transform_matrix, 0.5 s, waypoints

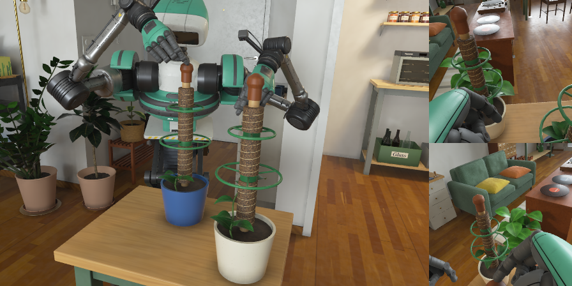R 501 41 458, -3 67 -74, 100 4 -1, 6, tips 17 31 124, 16 60 125, 6 44 73, -10 40 65, -21 39 59. L 502 189 339, -2 -48 -87, -100 4 0, 42, tips 15 -7 125, 15 -86 126, 7 -43 74, -10 -40 66, -21 -39 60. Base. Camera 1390 81 516, -95 5 -30, 4 100 4
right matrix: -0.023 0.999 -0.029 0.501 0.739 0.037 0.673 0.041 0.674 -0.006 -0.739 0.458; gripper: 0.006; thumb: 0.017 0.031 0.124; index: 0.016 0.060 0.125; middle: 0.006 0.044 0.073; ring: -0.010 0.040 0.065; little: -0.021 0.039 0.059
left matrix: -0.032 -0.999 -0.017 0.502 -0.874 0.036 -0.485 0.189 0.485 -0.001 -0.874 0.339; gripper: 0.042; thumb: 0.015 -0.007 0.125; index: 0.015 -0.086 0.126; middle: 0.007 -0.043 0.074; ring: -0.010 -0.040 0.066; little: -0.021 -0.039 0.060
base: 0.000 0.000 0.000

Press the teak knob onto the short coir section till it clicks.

right matrix: -0.021 0.999 -0.033 0.502 0.737 0.038 0.675 0.042 0.676 -0.010 -0.737 0.454; gripper: 0.000; thumb: 0.016 0.037 0.122; index: 0.017 0.053 0.123; middle: 0.006 0.044 0.071; ring: -0.010 0.040 0.063; little: -0.021 0.040 0.058
left matrix: -0.035 -0.999 -0.011 0.503 -0.869 0.036 -0.494 0.189 0.494 -0.008 -0.870 0.338; gripper: 0.043; middle: 0.007 -0.044 0.073
